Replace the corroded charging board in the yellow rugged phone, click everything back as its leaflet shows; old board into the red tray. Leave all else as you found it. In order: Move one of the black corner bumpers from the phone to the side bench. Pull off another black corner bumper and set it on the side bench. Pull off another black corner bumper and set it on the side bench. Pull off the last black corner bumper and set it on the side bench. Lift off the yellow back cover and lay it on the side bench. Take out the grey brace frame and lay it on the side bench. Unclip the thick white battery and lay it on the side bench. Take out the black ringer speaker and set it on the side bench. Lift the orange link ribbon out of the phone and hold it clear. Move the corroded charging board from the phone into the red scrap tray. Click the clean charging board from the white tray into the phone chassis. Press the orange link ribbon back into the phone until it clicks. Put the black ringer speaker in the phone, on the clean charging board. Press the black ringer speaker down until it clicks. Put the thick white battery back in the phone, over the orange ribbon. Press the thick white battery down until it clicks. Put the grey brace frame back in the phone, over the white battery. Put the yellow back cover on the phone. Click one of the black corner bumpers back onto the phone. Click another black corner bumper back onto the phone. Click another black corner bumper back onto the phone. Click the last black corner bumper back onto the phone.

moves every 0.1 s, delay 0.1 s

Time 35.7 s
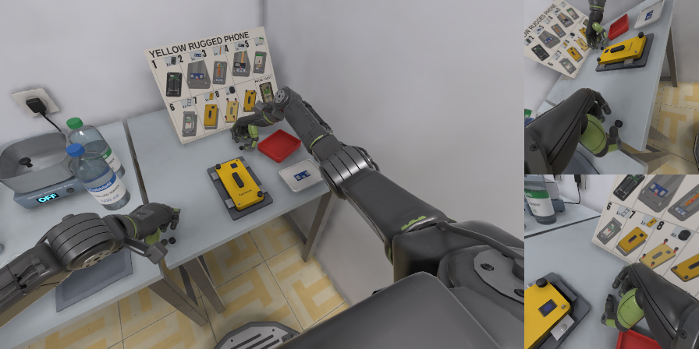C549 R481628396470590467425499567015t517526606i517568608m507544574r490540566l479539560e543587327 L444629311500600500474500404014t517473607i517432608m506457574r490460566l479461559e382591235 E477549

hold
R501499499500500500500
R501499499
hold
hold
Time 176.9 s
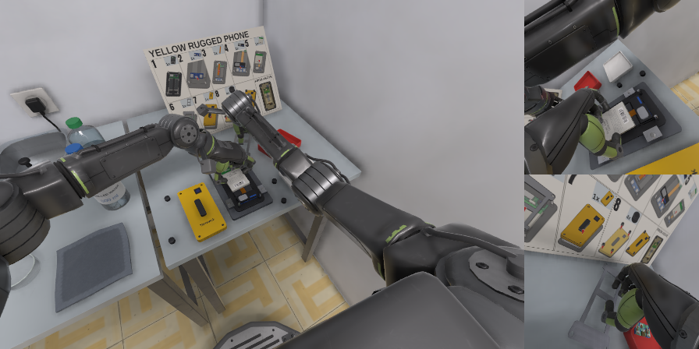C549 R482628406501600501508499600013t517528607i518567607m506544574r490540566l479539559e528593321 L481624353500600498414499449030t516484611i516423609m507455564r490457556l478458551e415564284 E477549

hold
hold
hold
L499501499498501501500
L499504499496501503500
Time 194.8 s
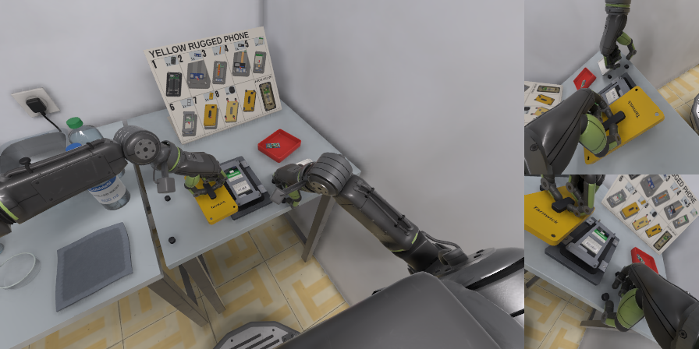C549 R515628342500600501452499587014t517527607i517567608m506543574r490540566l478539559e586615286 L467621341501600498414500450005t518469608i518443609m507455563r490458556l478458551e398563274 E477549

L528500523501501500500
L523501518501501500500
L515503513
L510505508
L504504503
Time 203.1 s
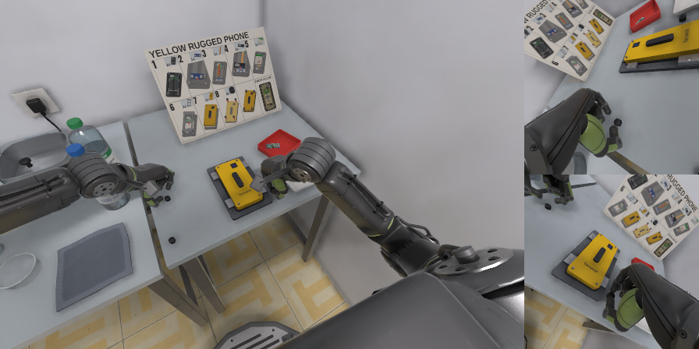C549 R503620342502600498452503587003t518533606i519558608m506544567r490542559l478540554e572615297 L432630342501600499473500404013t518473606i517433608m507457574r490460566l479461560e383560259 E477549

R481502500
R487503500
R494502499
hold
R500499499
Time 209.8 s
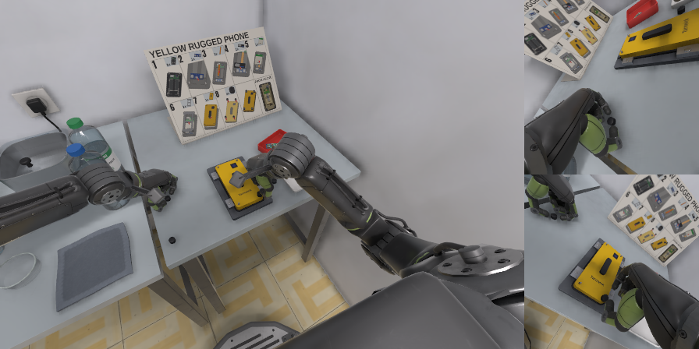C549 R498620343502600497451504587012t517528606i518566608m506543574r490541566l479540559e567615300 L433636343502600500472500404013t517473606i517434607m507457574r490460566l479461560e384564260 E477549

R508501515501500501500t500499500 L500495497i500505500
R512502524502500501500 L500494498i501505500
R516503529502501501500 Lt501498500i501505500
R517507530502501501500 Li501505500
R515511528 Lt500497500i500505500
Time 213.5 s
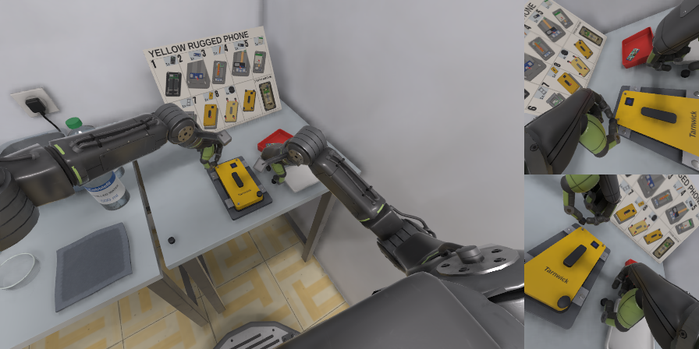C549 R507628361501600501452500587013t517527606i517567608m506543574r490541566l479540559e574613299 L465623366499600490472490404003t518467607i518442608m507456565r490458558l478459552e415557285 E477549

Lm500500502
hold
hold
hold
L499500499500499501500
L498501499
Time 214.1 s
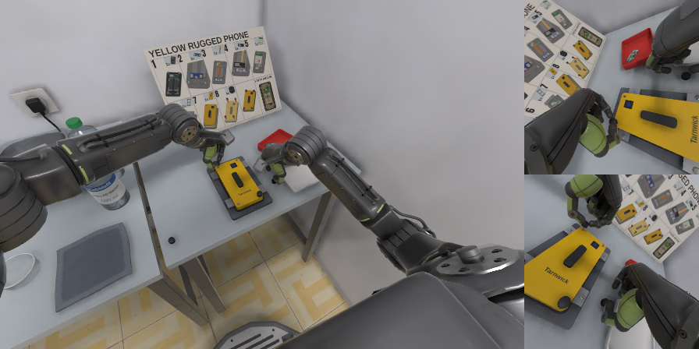C549 R507628361501600501452500587013t517527606i517567608m506543574r490541566l479540559e574613299 L466624366499600491472491404003t518467607i519442608m507456566r490458559l478459553e417558286 E477549

L498502499
L498503499
L499503499
L500502499
L500502498
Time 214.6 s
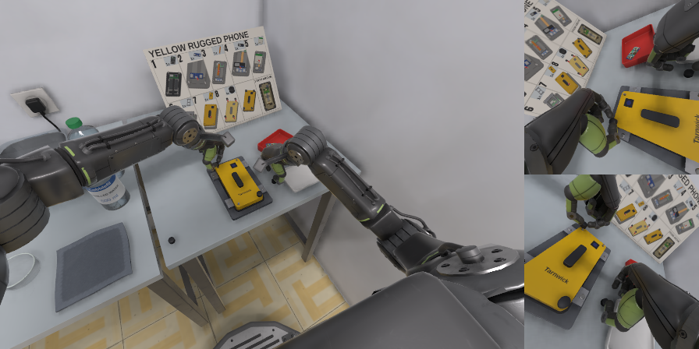C549 R507628361501600501452500587013t517527606i517567608m506543574r490541566l479540559e574613299 L465625366499600490473490404003t518467607i519442608m507456566r490458559l478459553e417559286 E477549

L499503498
L499504498
L499504499
L499503499
Lt499497498l501500500
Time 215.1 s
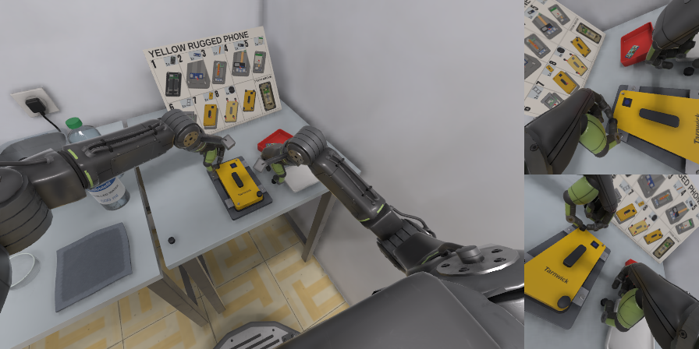C549 R507628361501600501452500587013t517527606i517567608m506543574r490541566l479540559e574613299 L465627367499600491473491404003t518467607i519442608m507456566r490458559l478459553e417560286 E477549

Lt499496498i500505498m500500499
Li501506497m500500498r500500499l501500499
Lt500493496i501508496
L499503498t501487493i503513493
L499505498t502482489i504518488r500500499
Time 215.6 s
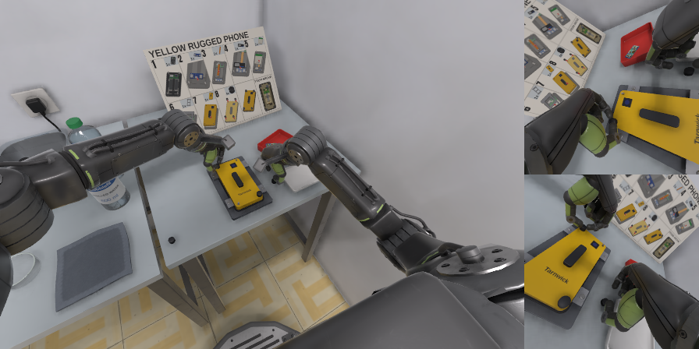C549 R507628361501600501452500587013t517527606i517567608m506543574r490541566l479540559e574613299 L465627367499600491473491404003t518467607i518442608m507456565r490458558l479459553e417560286 E477549

L499506498m500500499r500499498l500499499
L499508498
L499509498m500499499l500499499
L499510498t500482490i504518489
L499510498
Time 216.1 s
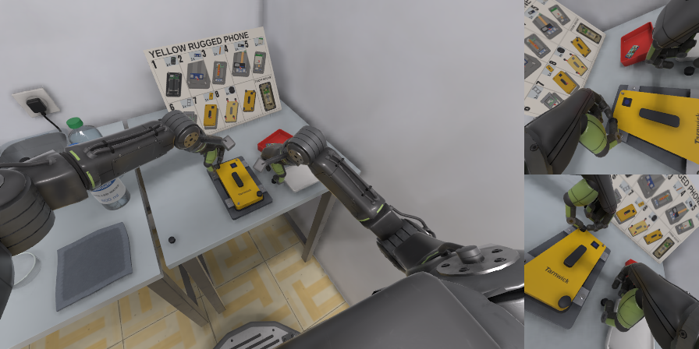C549 R507628362501600501452500587013t517527606i517567608m506543574r490541566l479540559e574613300 L465628367499600491473491404003t519467606i518442608m507455564r490457557l478458551e417561287 E477549

hold
L499511498
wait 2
L499507498
L499503498
L499500498
L499498498
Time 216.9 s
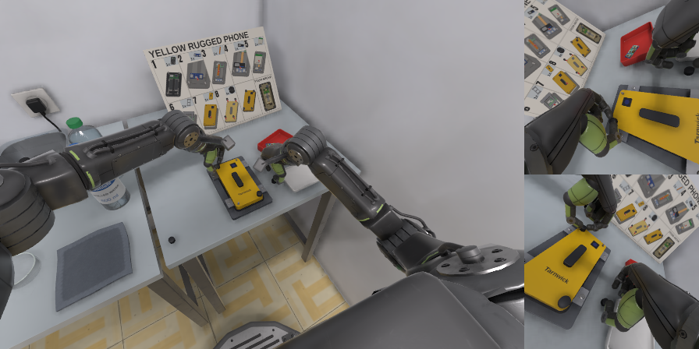C549 R507628362501600501452500587013t517527606i517567608m506543574r490541566l479540559e574613300 L465627367499600491473491404003t519467606i518442608m507455563r490457556l478458551e417561286 E477549

L499496498
hold
L500495498t501483490i504516489m500500499r500500499
Lt501482488i504518487
hold
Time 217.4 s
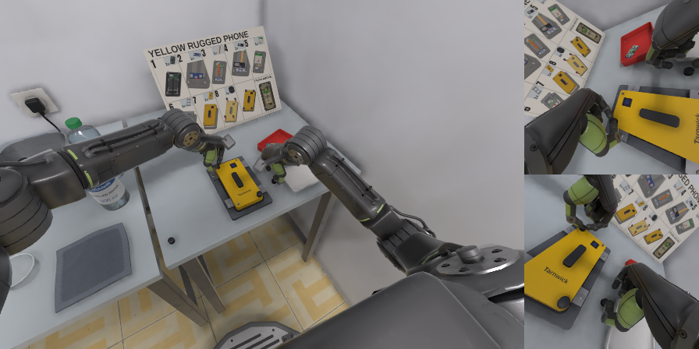C549 R507628361501600501452500587013t517527606i517567608m506543574r490541566l479540559e574613299 L465627366498600490473490404003t519466607i518442609m507455563r490457556l478458551e417560286 E477549

hold
R502502495 L499497499t500490494i502510494
R503505493 Lt499500500i499500500
R503509493 Lt500502500i500498500
R502511495 L499498499t500505500i499495500
R501510497 Lt499508500i499490499m500501503r500501502l500501501
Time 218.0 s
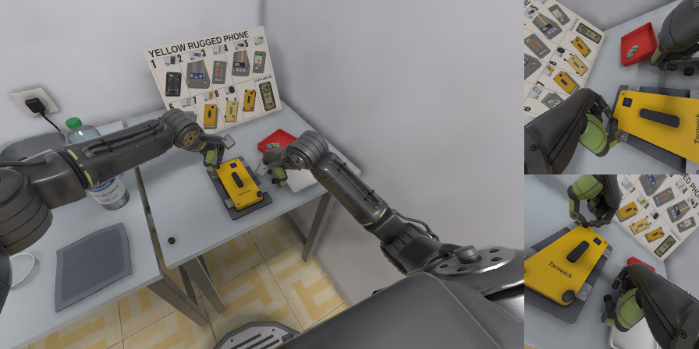C549 R508630359501600501452500587013t517527606i517567608m506543574r490541566l479540559e576614297 L465627366498600491473491404003t519467608i518442609m507455562r490457556l478458551e417560286 E477549

R501508498 Li499493499m500501506r500503503l500500503
R500504499 L500499498t499502499r500502506l500501504
L500498498t499499499m500500506r500501504
L500495499m500500506l501502505
L500492499m500501505r500500502l501502503
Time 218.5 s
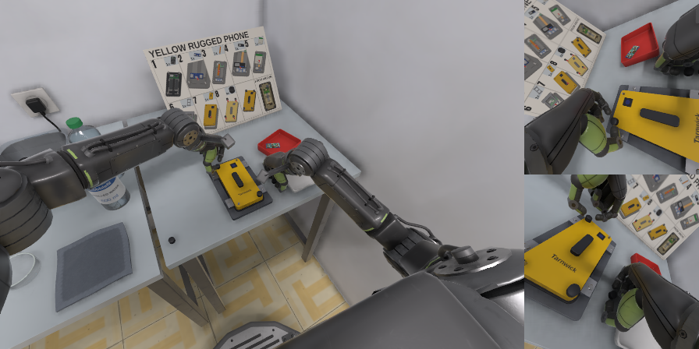C549 R508634359500600501452499587013t517527606i518567607m506543574r490541566l479540559e577615295 L465626367498600491473491404013t518473607i517434608m507456569r490460561l478459555e417560286 E477549

L500491498r500500502l501501503
Ri499501501 L499490498r500500502l500500502
L499490499r500500502
L500492499r500500502l500500501
L500495499r500500502
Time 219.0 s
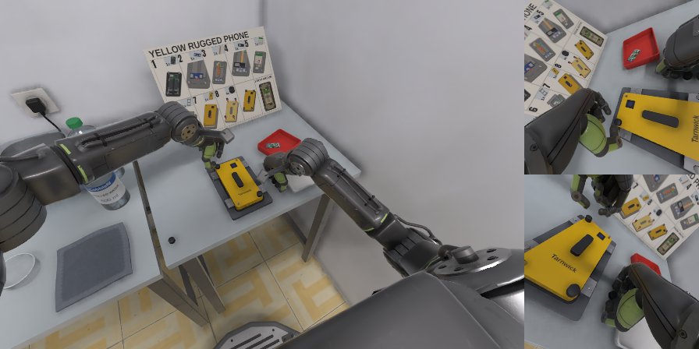C549 R508634359500600501452499587013t517527606i517567607m506543574r490541566l479540559e577615295 L465622367499600491473491404012t518472607i517434608m507457574r490460564l478461559e416557286 E477549

Ri499501502
hold
hold
R500498499t500505501i500496501 L497500492t500501500i500499500
R500496499t500505500i500495500 L493500484e485494494
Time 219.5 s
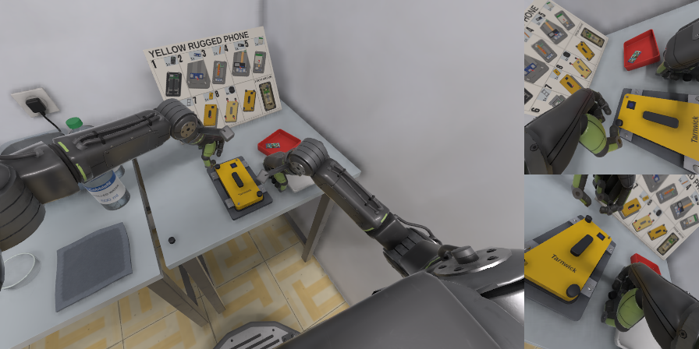C549 R508633359500600501451499587013t517527606i517566608m506543574r490541566l479540559e577615295 L465621366499600491473491404012t518472607i517434608m507457574r490460566l479461560e416557286 E477549

R500496499t500504500i501495500 L490500475501500499500
Rt500502500i501494500 L488499469
Ri501495500 L485500462501500499500
Rt500498500i500495500 L483501457502500499500
Rt500499499i500499499 L482502453
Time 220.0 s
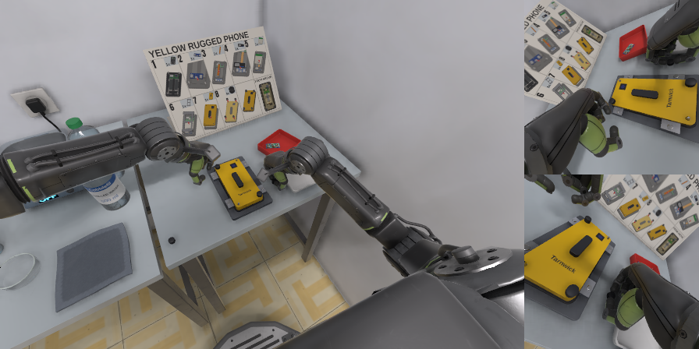C549 R508633359501600501452500587004t517532607i518559609m507543574r490541566l479540559e577615295 L459622351500600493473493404013t518473607i517433608m507457574r490460566l479461560e403555278 E477549

Rt500502498i500498498m500500498r500500499l500500499 L481501452501500499500
Rt501506497i501496497m500500497r500500497l500500497 L481501453501500500500e468496468
Rm500500497 L481502453501500500500
Rt501506498i501494497m500500497r500500497 L482502454501500499500
Rm500500497r500500497l501501498 L483503455501500499500
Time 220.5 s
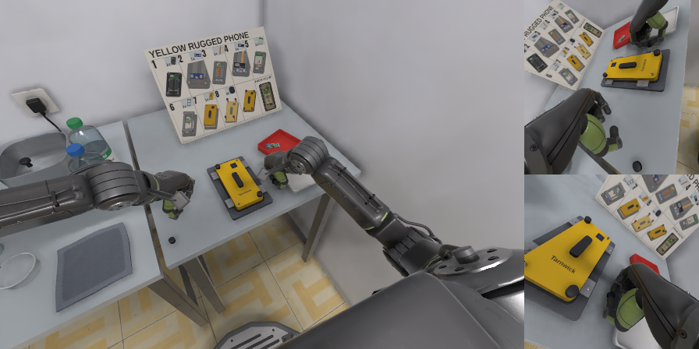C549 R508633359501600501452500587003t518533605i518558608m507544571r490540563l479540557e577615296 L449623326500600497473497404013t518473607i517433608m507457574r490460566l479461560e384554262 E477549

Ri501493497m500500497l501501498 L485507462
Rt500504498m500500497r500500497l501501498 L489512471500500500500
Rm500500497r500501497l500500498 L493515483
L497515491500501500500
Rm500500497r500501497l500500498 L499509497
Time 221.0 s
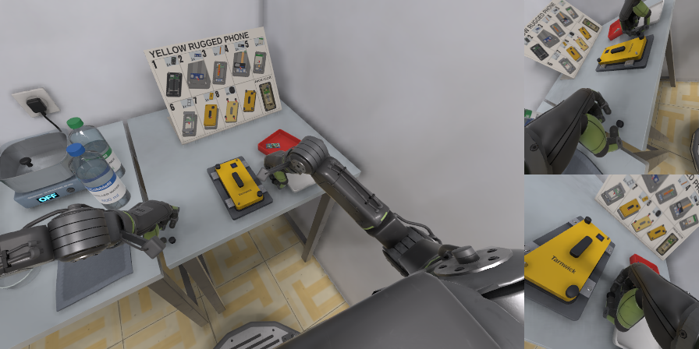C549 R508633360501600501452500587002t518534606i518559608m507544566r490541559l479541554e577615296 L443628311501600498474498404013t518473607i517433608m507457574r490460566l479461560e376558247 E477549

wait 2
Rm500501498r500501499l500501499
hold
R500499499
R500498499
R500496499
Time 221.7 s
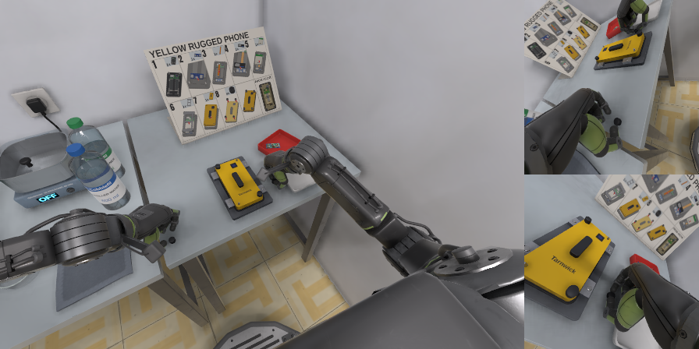C549 R508633359501600501452500587003t518534606i518559608m507545563r490542556l478542551e577615296 L443630311501600498473498404013t518473607i517433608m507457574r490460566l479461560e375560246 E477549

R500494499
R500488500
R499482500
R493476503499500500500
R486474507
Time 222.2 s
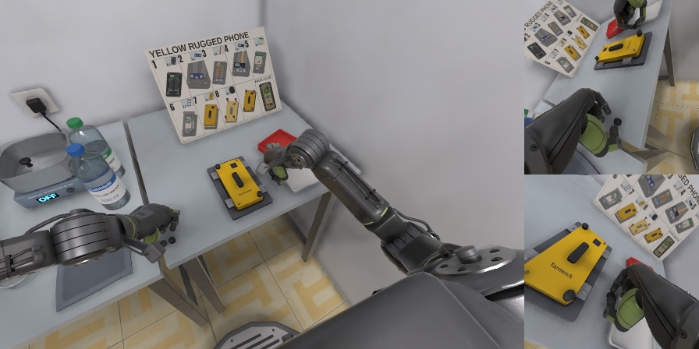C549 R508627360501600501452500587003t518534606i518558608m507545563r490542556l478542551e576614298 L443630311501600498473498404013t518473607i517433608m507457574r490460566l479461560e375560246 E477549

R474480514
R464489519499500499500
R459495521
R460498520499499499500
R465499517
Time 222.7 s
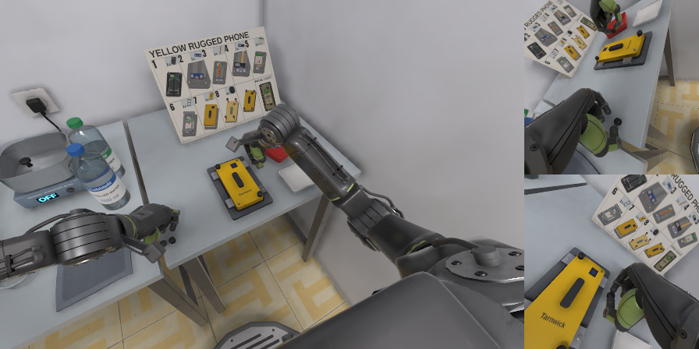C549 R491620369502600498451503587003t518534606i518558608m507545563r490542556l478542551e560609310 L443630311501600498473498404013t518473607i517433608m507457574r490460566l479461560e376560246 E477549

R472500515500500500500
R480501511
R486502507
hold
R498500500
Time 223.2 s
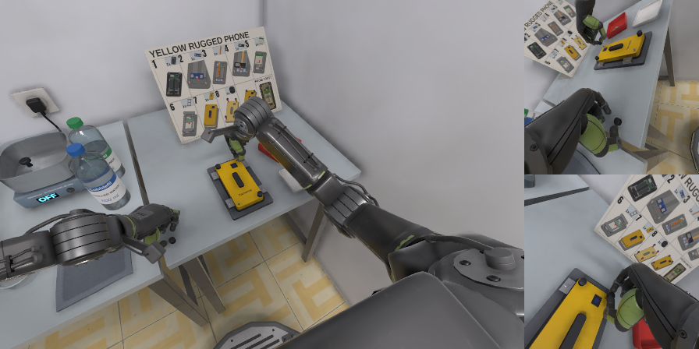C549 R479621375503600497451504587003t518534606i518558608m507545563r490542556l478542551e546605315 L443630310501600498473498404013t518473607i517433608m507457574r490460566l479461560e376560246 E477549

hold
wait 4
R502499500
hold
hold
hold
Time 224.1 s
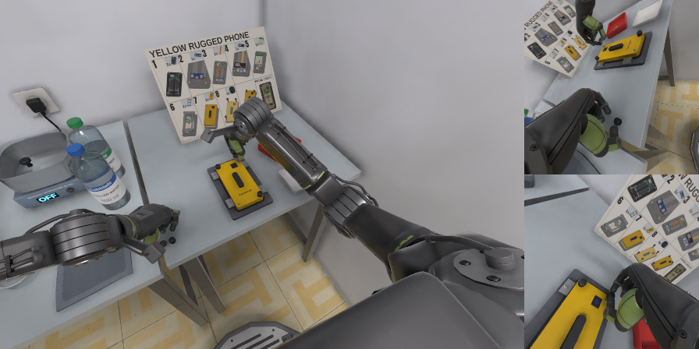C549 R479621375502600498451503587003t518534606i518558608m507545563r490542556l478542551e546605315 L443630311501600498473498404013t518473607i517433608m507457574r490460566l479461560e376560246 E477549

R501500499
R502501499
R502502499
R501503499
R500503499
R500503499
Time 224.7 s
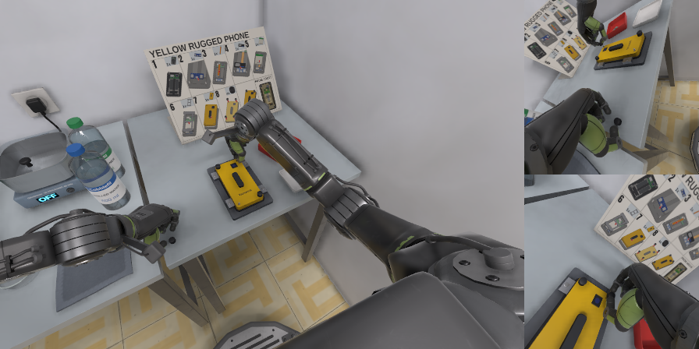C549 R480622375502600498451503587003t518534606i518558608m507545563r490542556l478542551e547606314 L443630311501600498473498404013t518473607i517433608m507457574r490460566l479461560e376560246 E477549

R500503499
R501503499
R501503499
R501505499
R501506499
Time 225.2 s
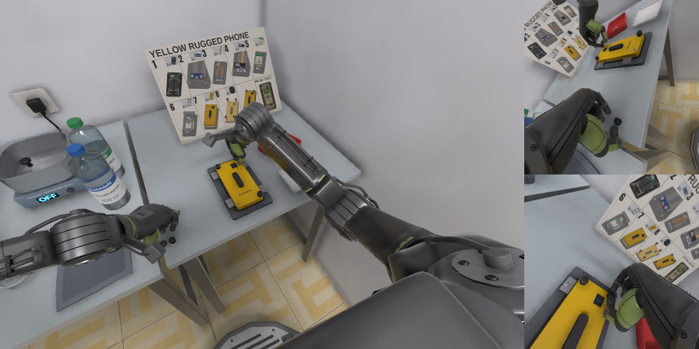C549 R479624375502600498451503587003t518534606i518558608m507545563r490542556l478542551e547607314 L443630311501600498473499404013t518473607i517433608m507457574r490460566l479461560e375560246 E477549

hold
Rt500505498i502491495r499501499
hold
Rt500507498i502490495m500500501r500501500
R501502499t501512494i503485490r500500501
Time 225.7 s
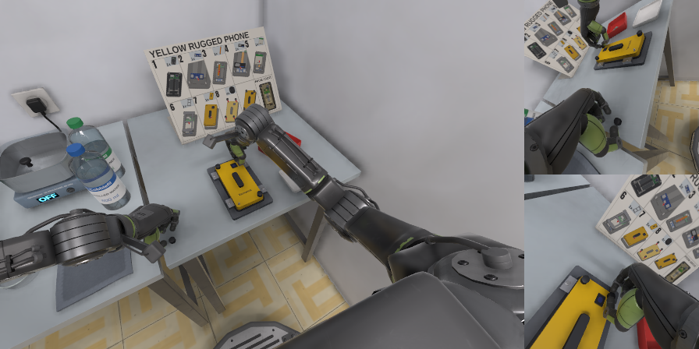C549 R479625375502600498451503587003t518534606i519558608m507545563r490543556l478542551e547607314 L443630311501600498473498404013t518473607i517433608m507457574r490460566l479461560e376560246 E477549

R501504499t502517491i504481487
R501505499
R501507499r500500499
R501508499m500500499
R501509499
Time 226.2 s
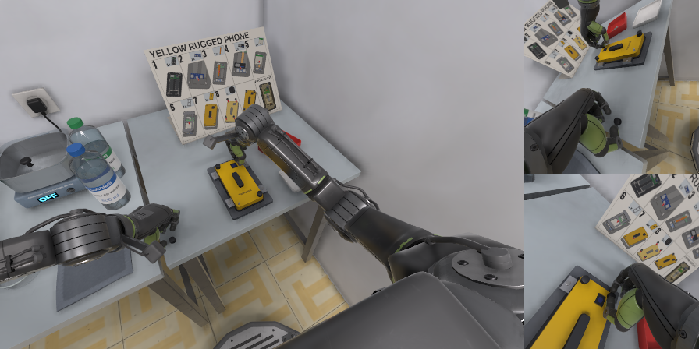C549 R479625376502600498451502587003t518534606i518558608m507545563r490543557l478542551e547607314 L443630311501600498473499404013t518473607i517433608m507457574r490460566l479461560e375560246 E477549

R501510499
hold
hold
R501506500
R501503500
R501500499
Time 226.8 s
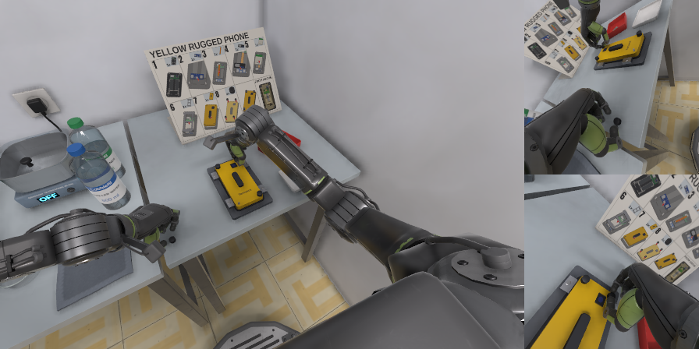C549 R479625376501600498451502587003t518534606i518558608m507545563r490543556l478542551e547607314 L443630311501600498473499404013t518473607i517433608m507457574r490460566l479461560e375560246 E477549

R501498499
R501497499 L501499499
R501496499
hold
R501496499
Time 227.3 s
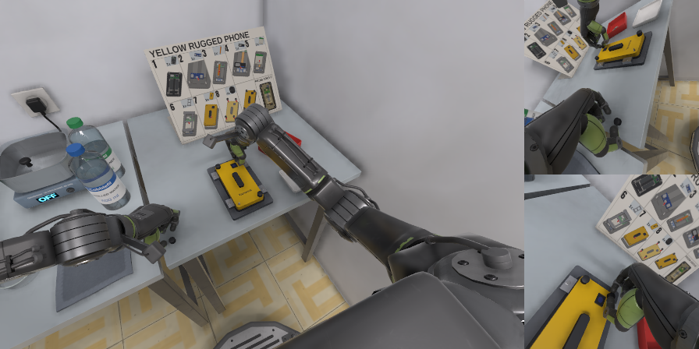C549 R480625375502600497451504587003t518534606i518558609m507545563r490543556l478542551e547607313 L443630310501600498473498404013t518473607i517433608m507457574r490460566l479461560e376560245 E477549

R500496499
hold
hold
R500498500t500509496i502490494 L501507500
Rt500500499i500499500 L502514500e503508504
R501499499t500498500i500502500 L502516500e503509504
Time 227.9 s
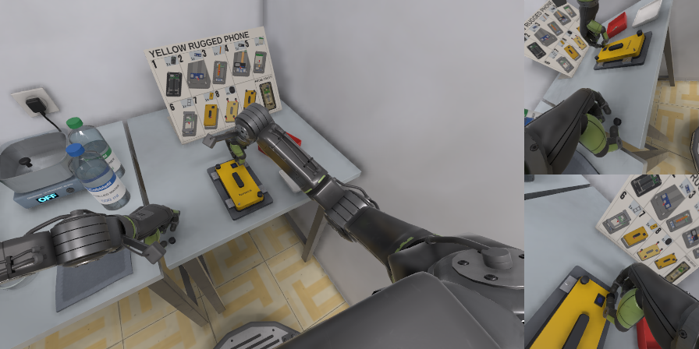C549 R479625375502600497451503587003t518533607i518557609m507545563r490543556l478542551e547607313 L443631311501600498473499404013t518473607i517433608m507457574r490460566l479461560e376561246 E477549

Rt500495501i499505500 L501512500e502507502
Rt500492499i499511499m500499503r500499502l500499501 L501507499e501504501
Rt500495500i499508499m500499506r500497503l500500503 L501503498e500502500
Rt500499499r500498506l500499503 Le500502500
R500498500m500500506r500499504l501497504
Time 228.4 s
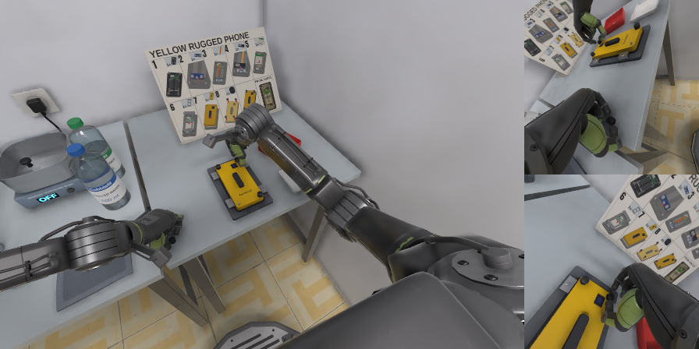C549 R480624375502600498451503587014t518526607i517566608m507544565r490541558l478541552e547607314 L444636311501600499473499404013t517473606i517433607m507457574r490460566l479461560e377563247 E477549

R500495500i500499500m500500506r500500503l501498505
R500492499r500500502l500500503 Lt500500501i500500502
R501490499r500500502l500501503
R501490500500500501500r500500502l500500502
R501491500m499500501r500500502 Li499499502
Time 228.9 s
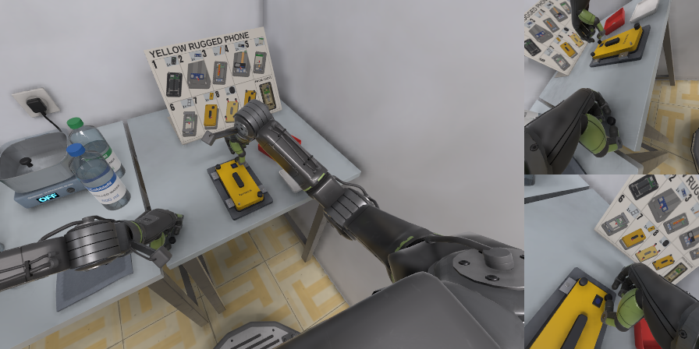C549 R479622375502600498451503587012t518527606i517566608m507543573r490540563l478540558e546606315 L444636311501600499473499404013t517473606i517434607m507457574r490460566l479461560e377563247 E477549

R500492500r500500502 Lt499500500
R500495499m500500501r500500502
Li499498502
hold
hold
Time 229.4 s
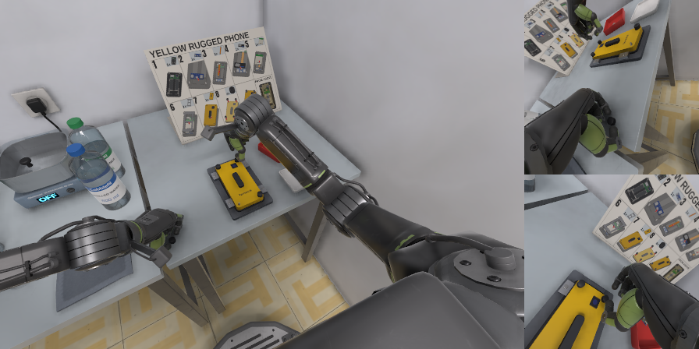C549 R479619375501600497451503587012t518528606i517566608m506543574r490540566l478539559e546605315 L444636311501600499473499404013t517473606i517434607m507457574r490460566l479461560e377563247 E477549

R508498499t499491501i499508500 L500499497t500495500i500504501
R517496498 L501495497t501495500
R526494496501500500500t499493501 Li501505500
R533492494501500501500t500498499 Lt501498500i501506500
R539491493501500501500t500500499 L500498499t500499500i501506500
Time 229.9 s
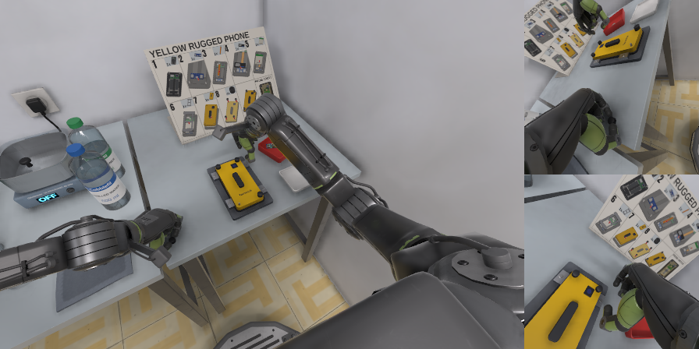C549 R488618374501600498451502587024t517519607i516574608m506543574r490540566l478539559e551606314 L444635311501600498473499404006t518468606i518438608m507457574r490460566l479461560e376563246 E477549

R542491493501500501500 Lt500502500i501505500
R540492494501500501500 Lt500501500i500501499
R534492495 Lt500498498i500502498m500500499r500500499l500500499
R526494496 Lt500496498m500500497r500500497l501500497
R519495496500500500500 Lt500498499
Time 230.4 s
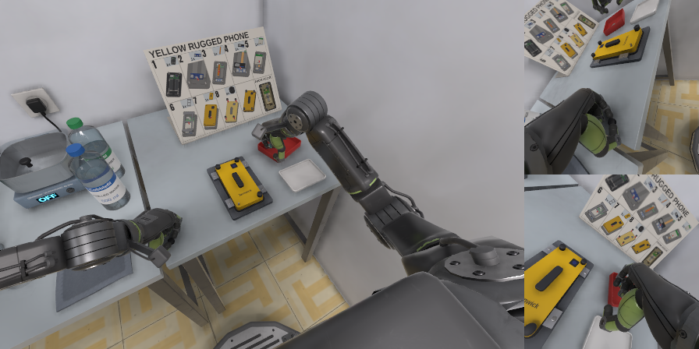C549 R507613371499600500451499587024t517519606i516574608m506543574r490540566l478539559e568607310 L444635311501600498473498404004t518468606i518442608m507457573r490460565l478461559e376563247 E477549

R510497497 Lt500498500i501504499m500500497r500500497
Lt500499500m500500497r500500497l500500498
Lm500500497
R500499500 Lr500499498l500499498
Li500505497m500499498
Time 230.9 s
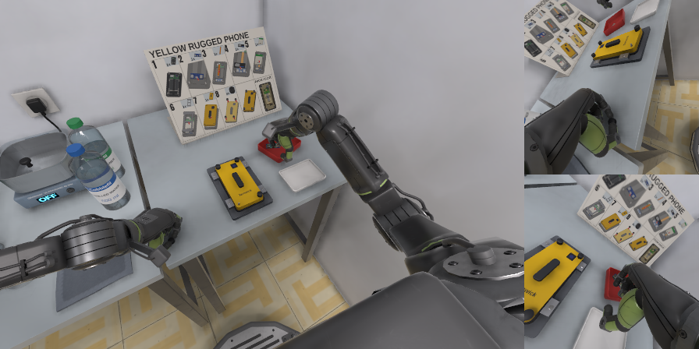C549 R511613371499600500451499587024t517519606i516574608m506543574r490540566l478539559e572607308 L444634311501600498473499404003t518467606i519442609m507457568r490460561l479461555e376562247 E477549

Lt500498499m500499498r500499498l500499498
Lt500497498i501506496m500500497r500499498l500499498
Lt500496498m500500497r500499497
Li501507496l500499498
Lm500499498r499499498
